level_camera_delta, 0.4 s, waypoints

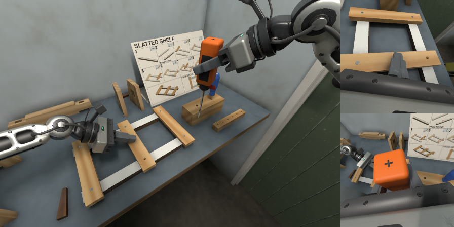R 84 159 357, -68 58 45, 54 0 84, 42. L -136 407 312, 78 57 26, 31 0 -95, 0. Base. Camera 458, 0 68 74, 100 0 0

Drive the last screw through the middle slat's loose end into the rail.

R376512423500465501460 L499504499499500501500 B500500500
